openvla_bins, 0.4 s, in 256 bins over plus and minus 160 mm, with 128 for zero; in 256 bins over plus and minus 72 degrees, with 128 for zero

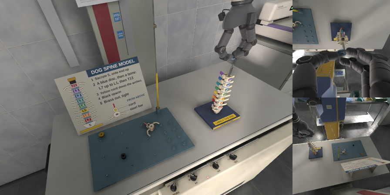R 334 -152 555, 19 81 55, 93 -32 16, 10, tips 0 -19 159, 15 21 161, -15 6 158. Base. Camera 616, -9 -74 -67

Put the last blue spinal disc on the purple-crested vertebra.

137 132 131 127 126 126 0 128 128 128 128 128 128 128 128 128 128 128 128
